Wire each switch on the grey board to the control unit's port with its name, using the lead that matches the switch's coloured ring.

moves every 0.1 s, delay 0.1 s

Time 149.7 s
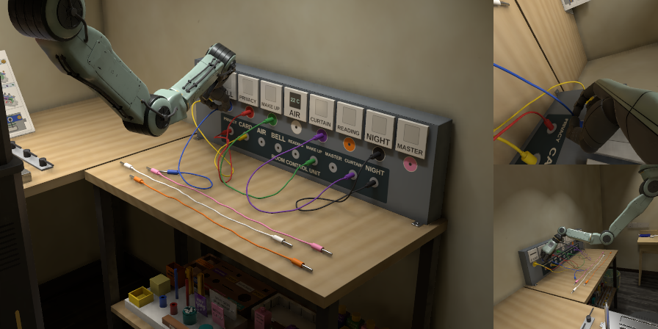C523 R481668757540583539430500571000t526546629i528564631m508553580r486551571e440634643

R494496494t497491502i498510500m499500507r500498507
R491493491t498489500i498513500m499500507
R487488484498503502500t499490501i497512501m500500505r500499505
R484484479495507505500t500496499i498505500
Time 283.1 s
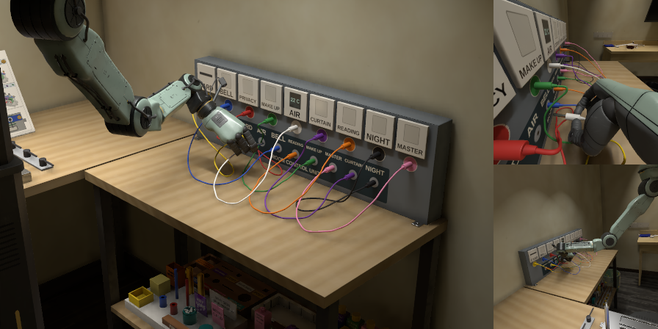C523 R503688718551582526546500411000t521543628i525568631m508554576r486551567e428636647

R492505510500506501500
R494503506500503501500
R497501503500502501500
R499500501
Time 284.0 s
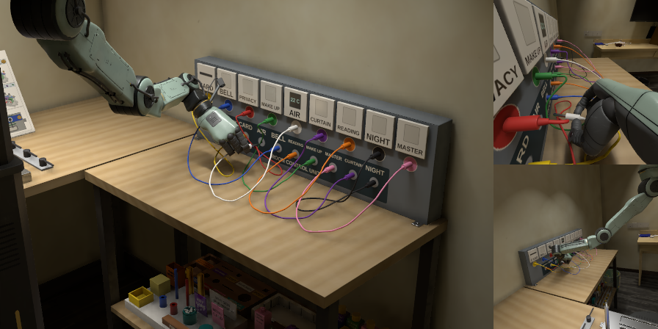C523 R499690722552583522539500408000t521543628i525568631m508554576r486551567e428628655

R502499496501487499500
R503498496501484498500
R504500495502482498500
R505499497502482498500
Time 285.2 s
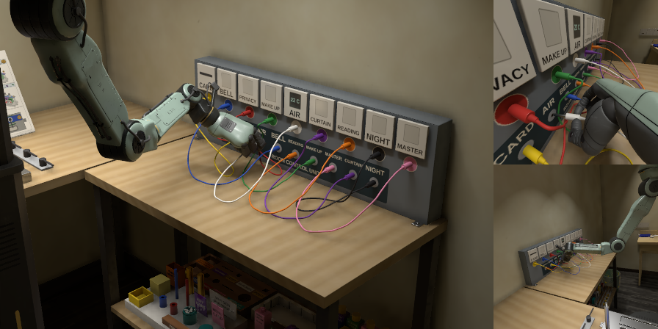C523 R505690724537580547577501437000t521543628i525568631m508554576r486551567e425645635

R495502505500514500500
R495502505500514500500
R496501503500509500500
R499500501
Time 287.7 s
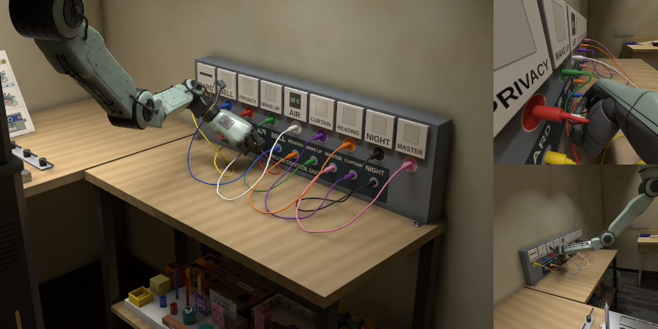C523 R507691729547580538562501422000t520543628i525568631m508554576r486551567e429632650

R505500505
R506500506
R506500506
R506500506
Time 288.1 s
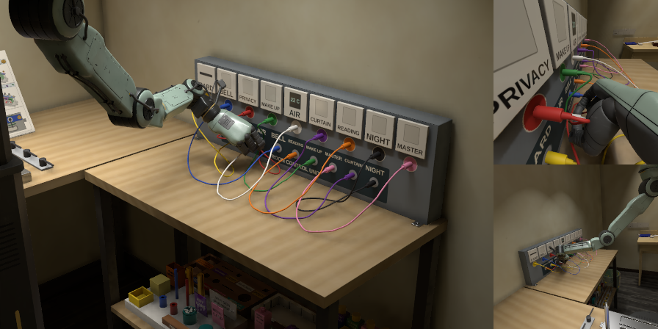C523 R507691729547580538562501421000t519543628i525568631m508554576r486551567e429632651

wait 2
R506500506
R507500507
R508500507
R508500508
hold
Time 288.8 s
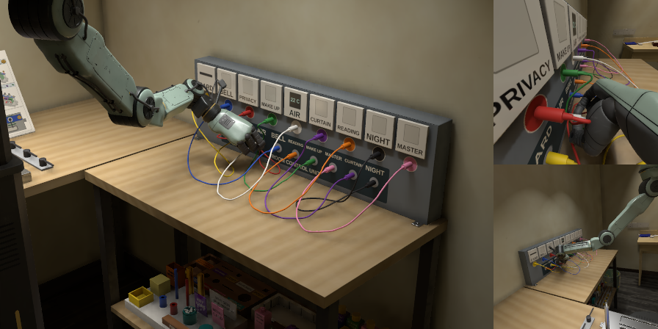C523 R507691730547580538562501421000t519543627i525568631m508554576r486551567e430631651

hold
hold
R508501508
R509501508
R509500508
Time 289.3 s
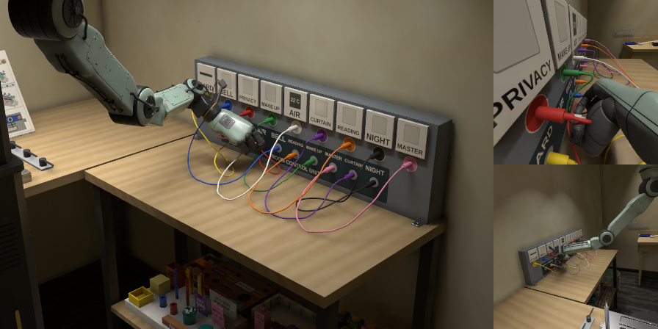C523 R508691730547580538562501421000t518543627i525568630m508554576r486551567e430630652

hold
hold
R503501503500504501500
R499501499500508501500
R499501499499507501500
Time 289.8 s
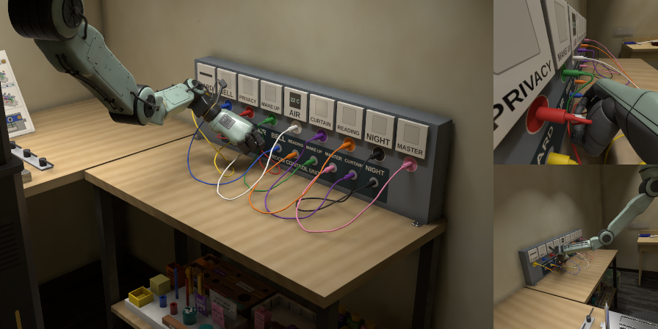C523 R508691730549579536558501419000t518543627i525568631m508554576r486551567e430628654

hold
R502500500
R504500502
R505501504
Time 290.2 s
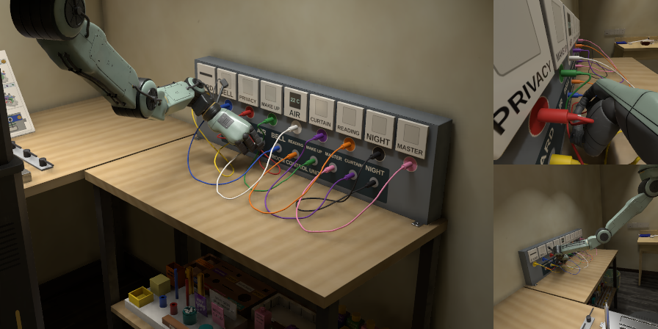C523 R507691730550580534555501416000t517543627i525568631m508554576r486551567e431626656

R506501505
R507500505
R507500506
R507501506
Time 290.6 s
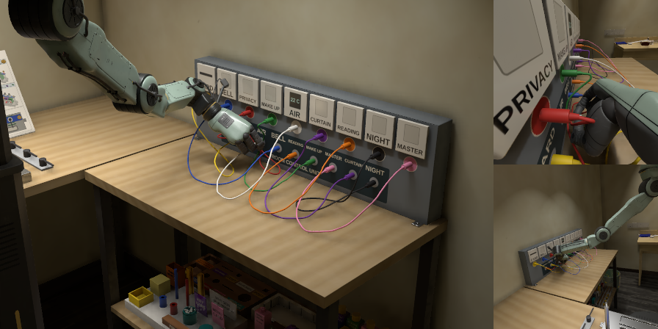C523 R508691730550580534555501416000t516544627i525568631m508554576r486551567e431624658

R507501506
R507500506
hold
hold
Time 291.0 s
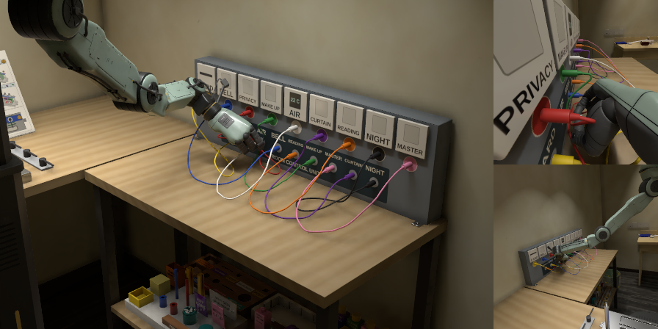C523 R508691730550580534555501416000t516544627i525568631m508554576r486551567e432624658

R503500503t509521489i505478486m500500501r500500501
R499500500t507511495i502489493m500499506r500498506
R499500500t506499500i500502498m500500507r500497509
Rt505495502i499507500m500498510r500500508
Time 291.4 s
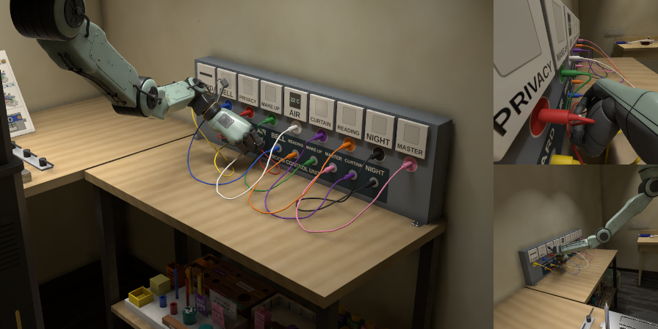C523 R508691730550580534555501416000t518542627i524569630m508553581r487549573e431626656

Rt505494502i499508500m499499508r500499507
R500499499500500500500t504495502i499506501m500499505r500499505
R498495497500497500500i500502500m500501503
R495492494500495499500i500499500
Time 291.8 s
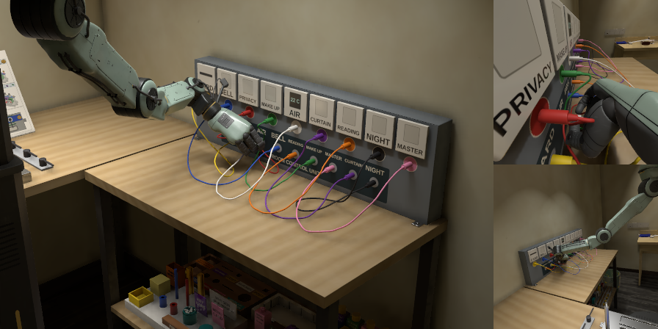C523 R507690729549580535557501418009t523537629i523577631m508552589r487548580e430629654

R496489491501494498500
R498489489501494498500t500500499
R501492486501493498500t499501499
R504494486501493498500t498502499
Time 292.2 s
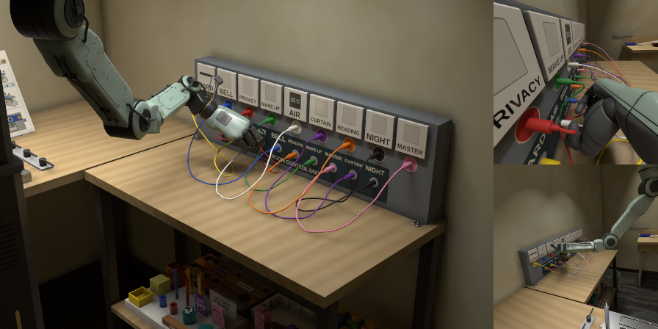C523 R506685725548578541565501424009t524536629i524575630m508553590r487548580e426640642

R505495488501494498500
R504495490501495499500
R502497493500497499500
R501499496500499499500
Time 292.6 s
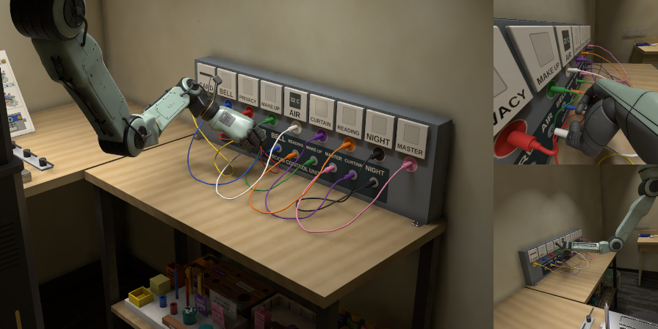C523 R508683721545577545570501429007t522538628i524575630m508553590r487548580e425644636

hold
hold
hold
R503500503
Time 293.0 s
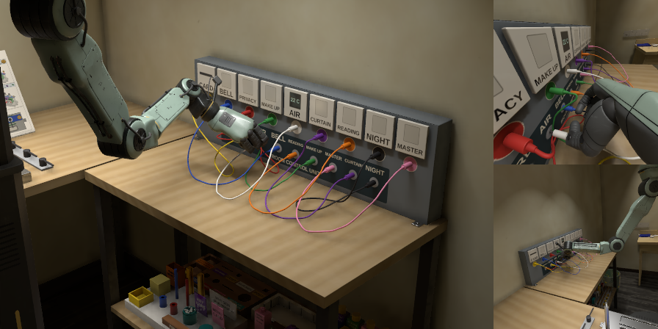C523 R508683720546576545570500429007t522538628i524575630m508553590r487548580e425645634

R506501506
R509501509
R510501512
R509501512
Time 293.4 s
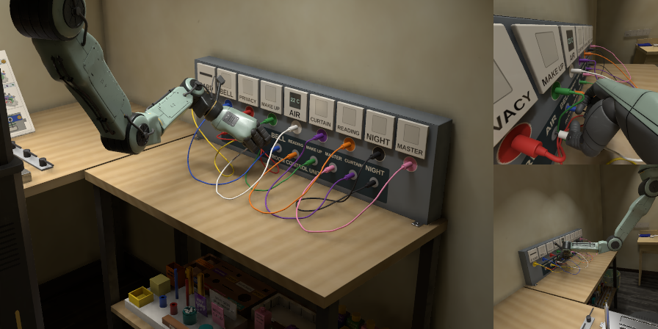C523 R511684724546577545570500429007t522538628i524575630m508553590r487548580e428642639

R506501511
R504501510
R502500509
R503500506
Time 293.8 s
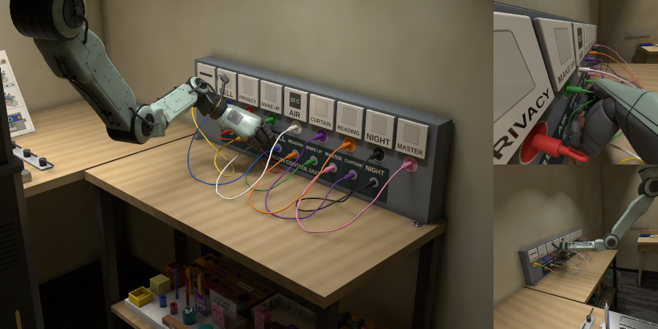C523 R513684728546577545570500429007t522538628i524575630m508553590r487548580e429639643

R504500503
R505501499
R506500496
R507500494
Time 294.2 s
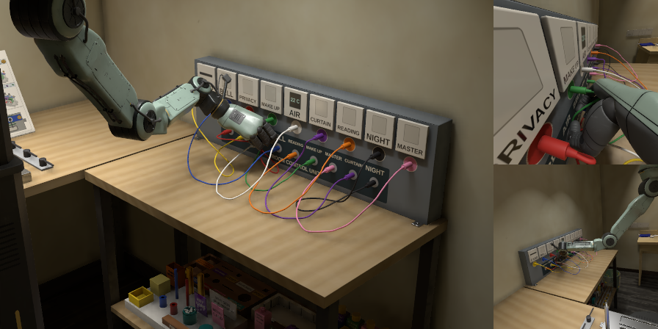C523 R515684729546576545570500429007t522538628i524575630m508553590r487548580e430637644

R506500494
R505500494
R504500495
R503500497
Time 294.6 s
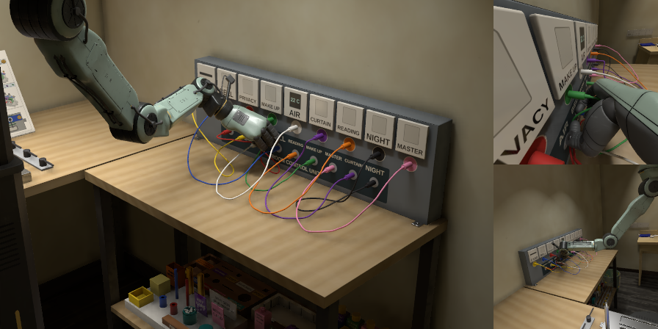C523 R518684726546577545570500429007t522538628i524575630m508553590r487548580e431638642

hold
hold
hold
R499499499
R498499498
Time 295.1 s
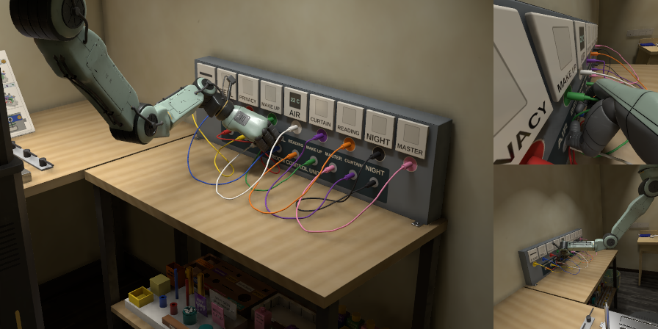C523 R518684726546576545570500429007t522538628i524575630m508553590r487548580e431639642

R497500498
R496500497
R495499497
R494499498
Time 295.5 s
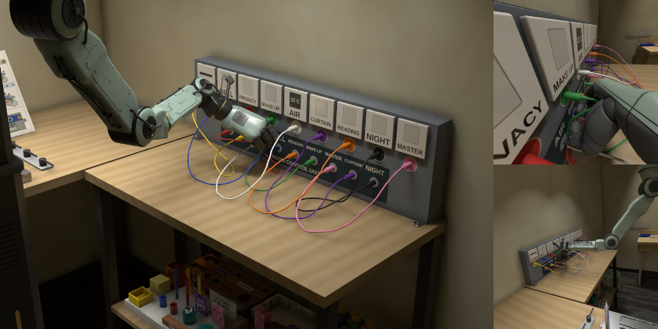C523 R517684725546576545570500429007t522538628i524575630m508553590r487548580e431640641

R493499499
R492499499
R492499498
R491499496
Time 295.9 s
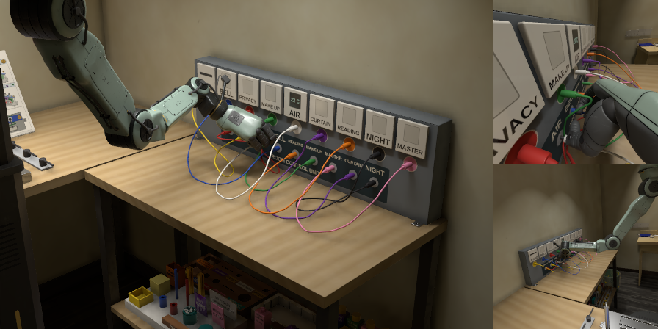C523 R513683724546576545570500429007t522538628i524575630m508553590r487548580e429641639

R491499494
R491500493
R492500493
R493500494
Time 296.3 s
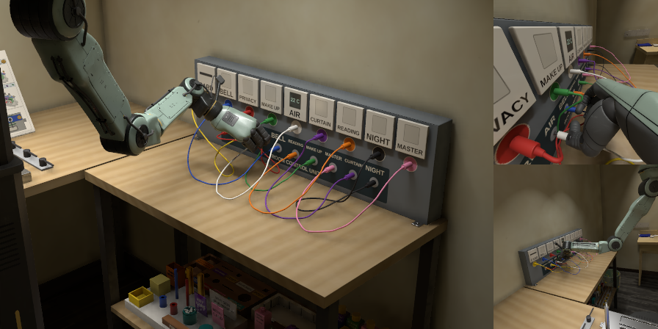C523 R509683721546576545570500429007t522538628i524575630m508553590r487548580e426644635

R496499497
R498500499
hold
hold
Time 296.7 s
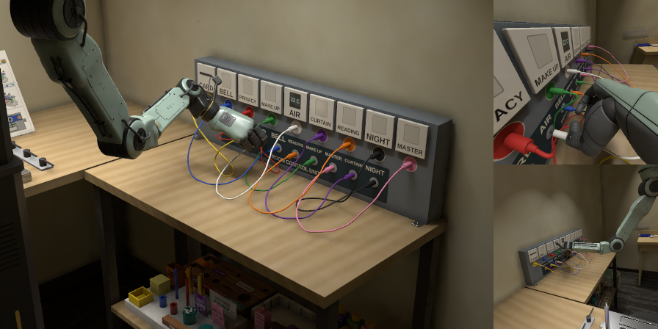C523 R508683720546576545570500429007t522538628i524575630m508553590r487548580e425645634

hold
R496499500
R491498501
R487498502
R485498503
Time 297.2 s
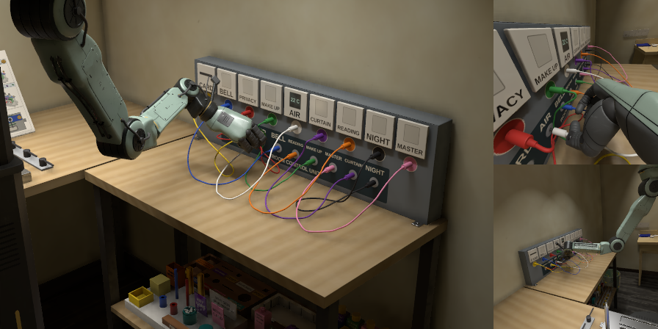C523 R506683721546577545570500429007t522538628i524575630m508553590r487548580e424646634

R485498503
R488498502
R493499501
R496500501
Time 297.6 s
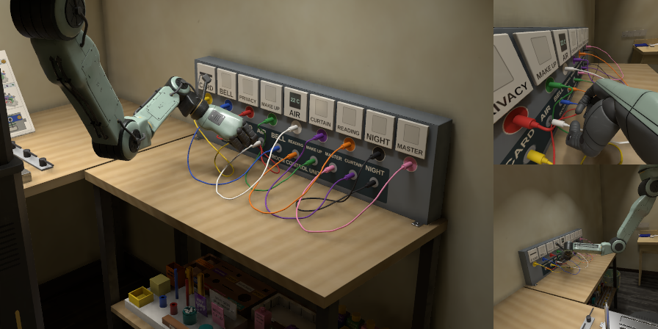C523 R500682722546576545570500429007t522538628i524575630m508553590r487548580e422646634

hold
hold
R500499500
hold
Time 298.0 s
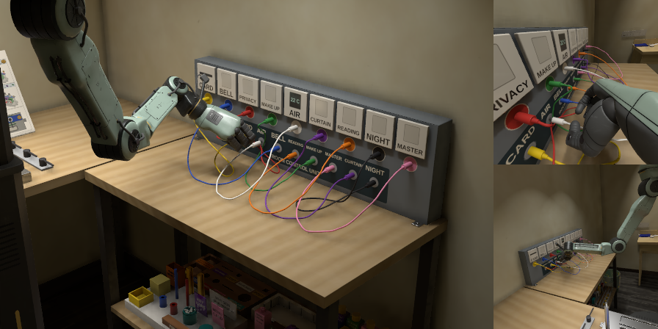C523 R499682722546576545570500429007t522538628i524575630m508553590r487548580e421646634

hold
hold
R501501501499496498500t500496500i499503500
R503503501498492496500
R504505501498489494500
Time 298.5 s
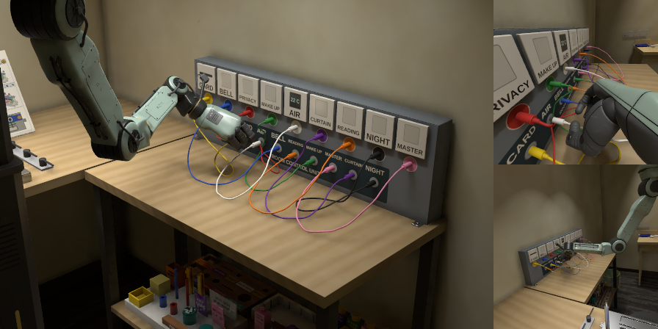C523 R499682722545576546573498432010t522536628i523577631m508553590r487548580e421647632

R505505502498486493500i500501500
R505505503499484492500
R506505503499484492500
R506507503499484492500
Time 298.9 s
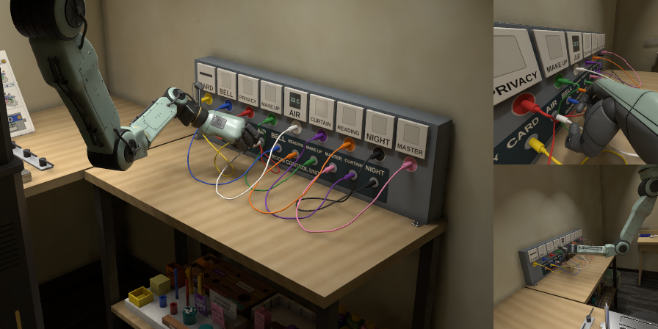C523 R501684724543573553584489447013t522534628i523578631m508553590r487548580e420651626

R507507505500485492500
R508507506501489494500
R508507507500493496500
R508506508
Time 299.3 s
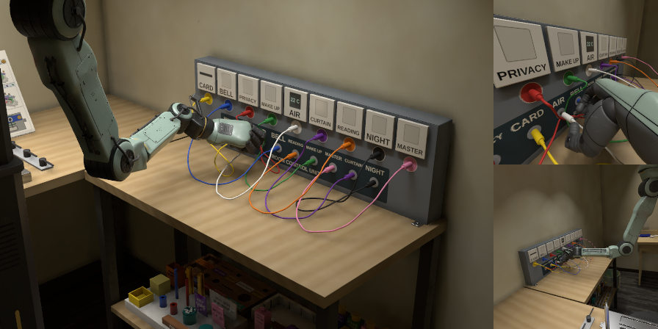C523 R504687726539570560591479465013t522534628i523579631m508553590r487548580e420653620

R508506508
R507506507
R505506506
R503506504
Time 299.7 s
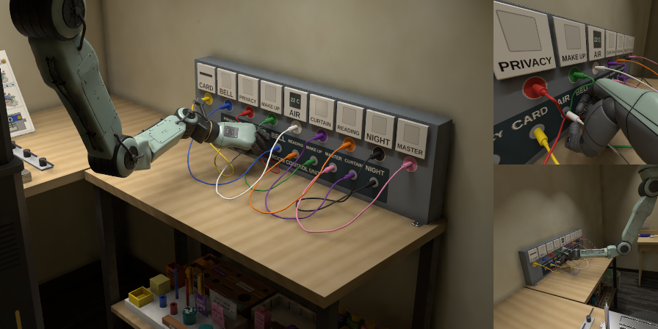C523 R507690729539569561592477468013t522534628i523579631m508553590r487548580e422652623

R502507501
R501507500
R500506501
R500505500
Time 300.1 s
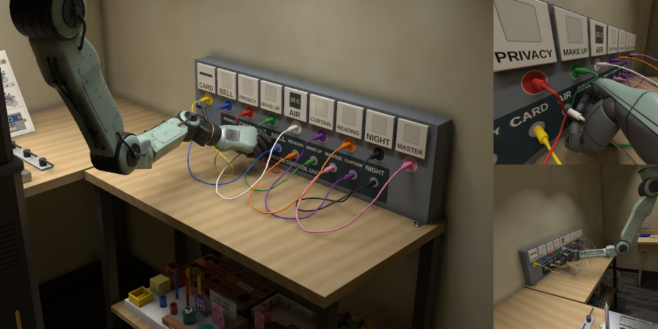C523 R508693730539569561592477468013t522534628i523579631m508553590r487548580e423651625

R500504500
R500503500
hold
hold
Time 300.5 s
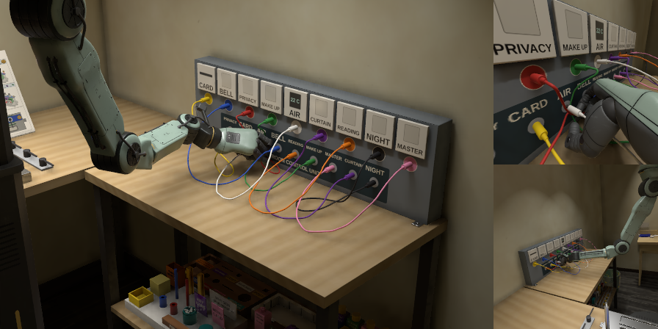C523 R508694731538569561592477468013t522534628i523579631m508553590r487548580e423651625

hold
R500498500t500503500i500497500
R499496499i500497499m500499499r500500499
R499493499t501510497i502491496m500499497r500500497
R499491499t500501500i500499500m499500500r500500499
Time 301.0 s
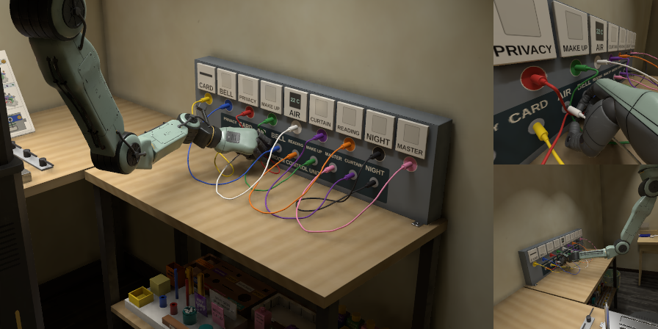C523 R508694730538569561592477468010t522536628i523576630m508553590r487548580e423651624

R496490496t500502499i500497499m499500500
R494489493t501504498i501495498m500500497r500501497
R491490490501501500500t501503499i501496499r500500496
R490490490501503501500t500501500m501500496
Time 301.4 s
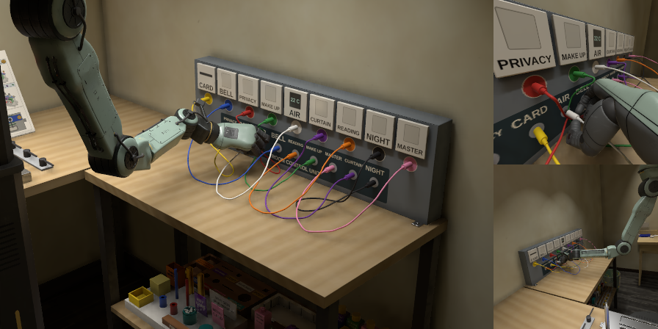C523 R506689729538569561592477468003t522540627i524572629m508552588r487548578e421652622

R491491491500508504500t499496503i499505503m500500503r500500504
R492491494500513507500t499496502m500500503
R494494497500512507500m500500504
Rr500500501
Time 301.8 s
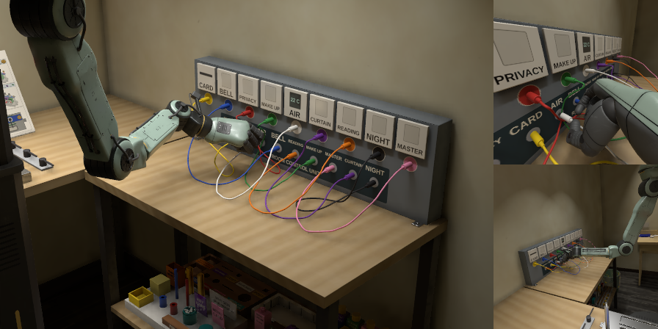C523 R502685724541571557588484455005t522539629i524574631m508552588r487549579e419652623

R500500500500502501500
hold
hold
R502499499501503502500
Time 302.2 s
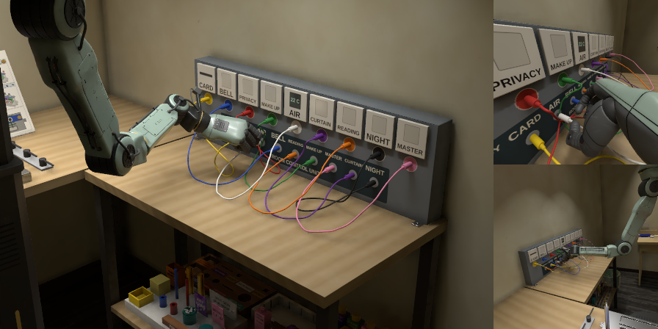C523 R502685724542572555587486452006t522538629i524575631m508552589r487549580e420652624

R504499498503507504500
R506499496504510506500
R507498495505512507500
R508497495506513508500
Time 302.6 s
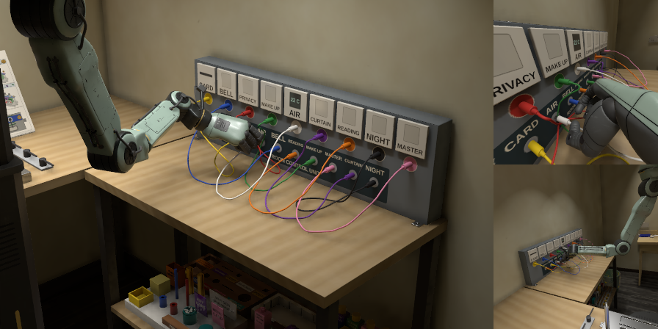C523 R503685723543572554582493444006t522538629i524575631m508552589r487549580e421650626

R508498495507514508500
R510498497507514507500
R511498498506512506500
R511498503504508504500
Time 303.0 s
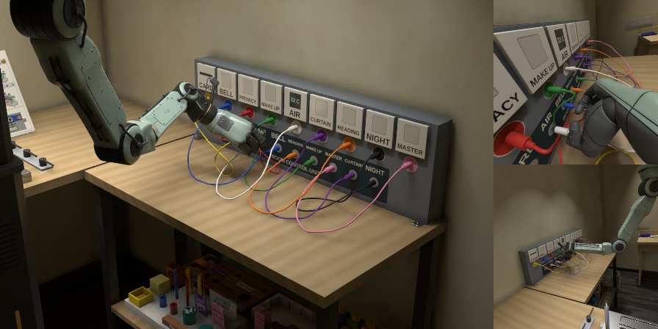C523 R507684721546572553569508428006t522538629i524575631m508552589r487549580e424647632

R511499507502504502500
R511500509
R510500509
R508500509
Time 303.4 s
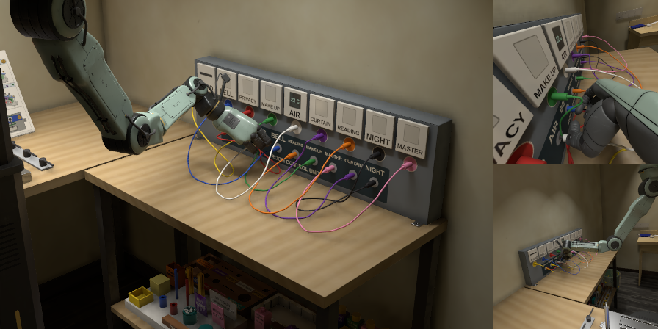C523 R512683724547571552563514423006t522538629i524575631m508552589r487549580e428643637

R506499510
R504499509
R503499508
R504501502
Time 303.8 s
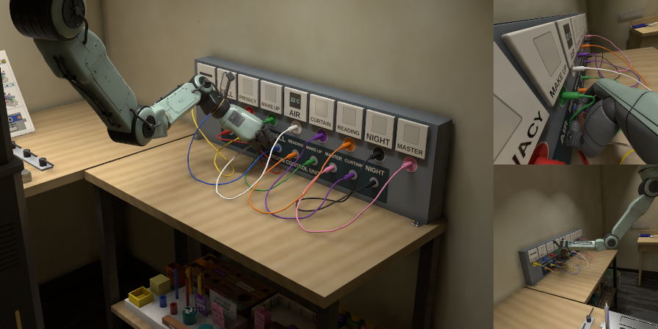C523 R515683728547571552563514423006t522538629i524575631m508552589r487549580e431638642

R506500496
R506501493
R506500493
R507500493
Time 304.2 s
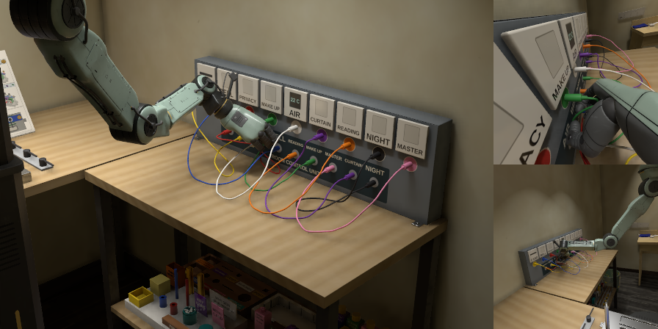C523 R517683727547571552563514424007t522538629i524575631m508552589r487549580e431639642

R507501493
R507501493
R506500494
R504500496
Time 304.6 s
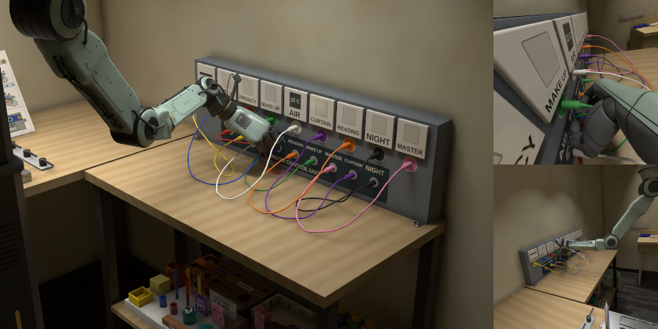C523 R520684724547571552563514424007t522538629i524575631m508552589r487549580e432640639

hold
hold
hold
R499500501
R498500502
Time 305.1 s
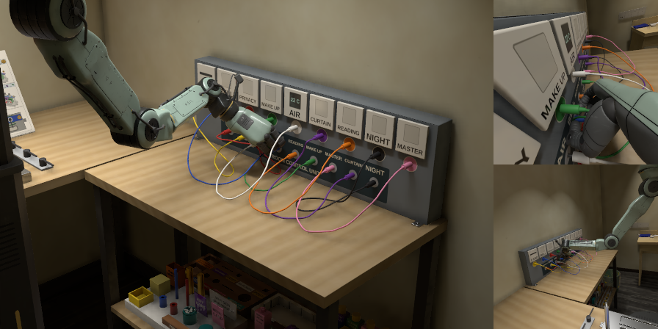C523 R521684723547571552563514424007t522538629i524575631m508552589r487549580e433640639

R496499504
R495499504
R495500504
R496500504
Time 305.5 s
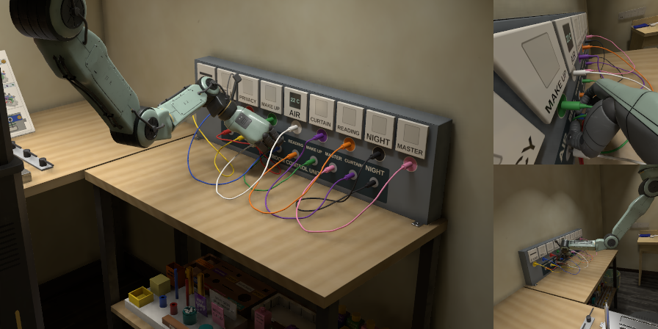C523 R519684725547571552563514424007t522538629i524575631m508552589r487549580e432640640

R495500505
R495500504
R494499502
R493499499
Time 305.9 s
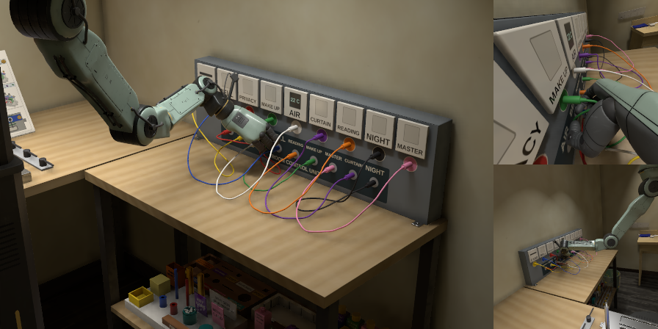C523 R518684726547571552563514424007t522538629i524575631m508552589r487549580e432639641

R491499496
R490500493
R489500491
R487500490500500501500
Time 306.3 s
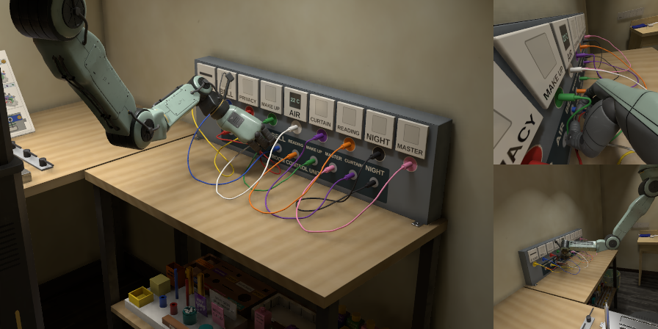C523 R513683724547571552563514424007t522538629i524575631m508552589r487549580e428642637

R485499492498499502500
R484499496496497503500
R483499500494495504500
R483499503493495505500
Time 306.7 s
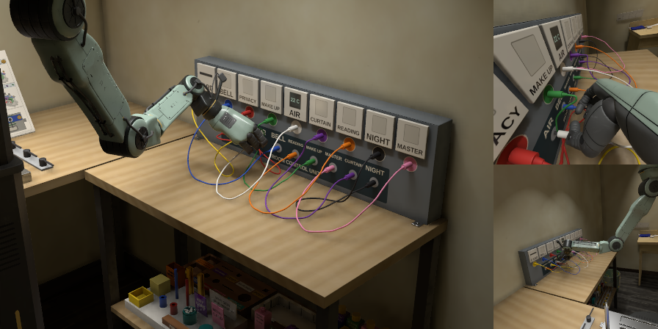C523 R507683722544574551564513425007t522538629i524575631m508552589r487549580e426645635

R485499503493495505500
R488499503495496504500
R493500502497497503500
R497500501
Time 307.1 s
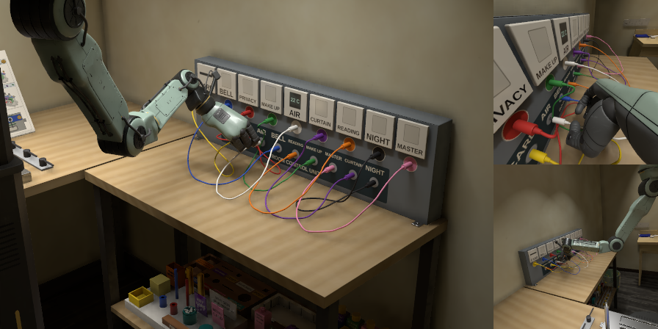C523 R500683723535582546569511429007t522538629i524575631m508552589r487549580e425644636

R499500500499500501500
hold
hold
hold
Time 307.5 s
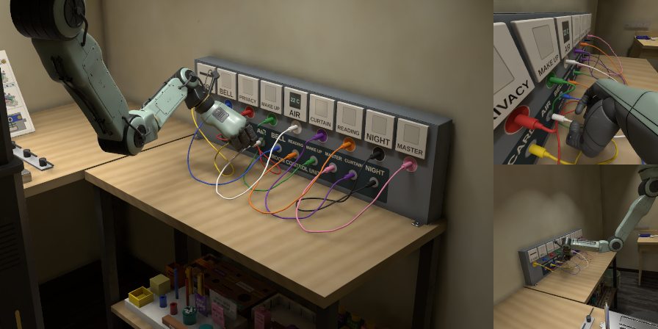C523 R499683723534583545569511429007t522538629i524575631m508552589r487549580e425644637

R505499499503502498500
R511498498505504496500
R517498497507505494500
R520498497509506493500
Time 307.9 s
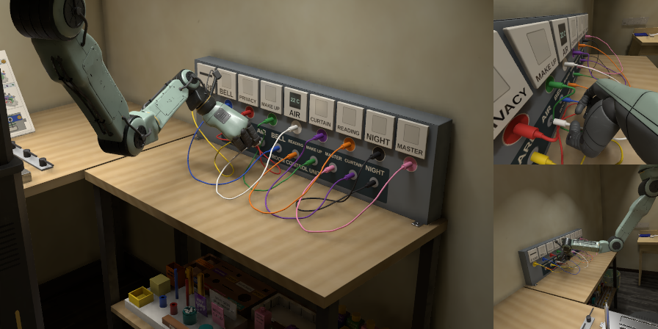C523 R502682722539579548567512427007t522538629i524575631m508552589r487549580e425644636

R518498500507505495500
R515498505504503497500
R513498509
R511499510
